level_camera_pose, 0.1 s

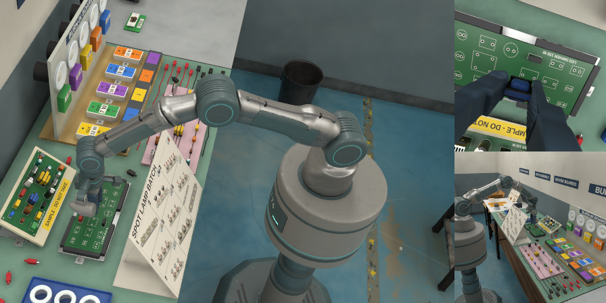R -193 1428 1046, 0 100 1, -14 1 -99, 29. Base. Camera 1523, 11 73 68, 99 -15 0
R452857511500600501486501401029 B500500500

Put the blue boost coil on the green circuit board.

R451861508500600500486500401024
